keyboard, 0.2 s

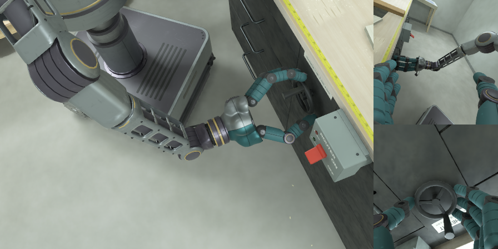R 149 1002 491, 94 -1 34, -29 -55 79, 111, tips 0 -71 231, 37 59 234, 0 69 234, -37 57 234. L -95 664 764, -1 42 -91, -90 -40 -17, 202, tips 0 120 232, 37 -117 234, 0 -117 234, -37 -117 234. Camera 1659, -16 91 39, 98 18 0

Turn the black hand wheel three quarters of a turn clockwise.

R> x14 thumb 0 -17 2 index 0 9 1 middle 0 14 1 ring 0 7 1
